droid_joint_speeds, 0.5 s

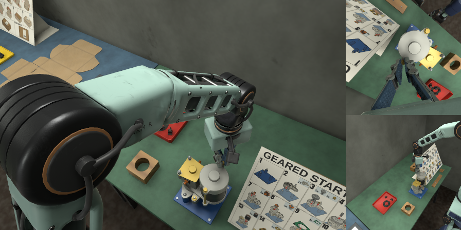R joints -7 21 -13 109 6 52 120, 476 -30 1067, -1 0 -100, -77 63 1, 9. Torso joints 442. Base. Camera 163 -159 1719, 45 42 -79, 58 -81 -10

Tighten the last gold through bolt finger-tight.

[0.00, 0.00, 0.00, 0.00, 0.00, 0.00, 0.00, 0.85, 0.000, 0.000, 0.000, 0.000]
